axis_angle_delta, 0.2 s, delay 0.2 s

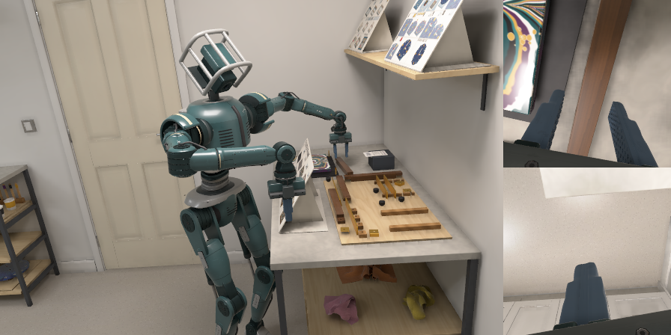R 501 -201 202, 5 -7 -100, 71 71 -1, 0. L 192 714 83, 4 -4 -100, 78 63 0, 46. Base. Camera 1183 -1100 770, -63 70 -33, 76 64 -11

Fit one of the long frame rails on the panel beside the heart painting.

right position: 0.0 0.0 0.0; gripper: 0.1
left position: 1.3 -0.4 -0.3; rotation: -0.40 -0.39 0.83 0.9
base: 0.0 0.0 0.0
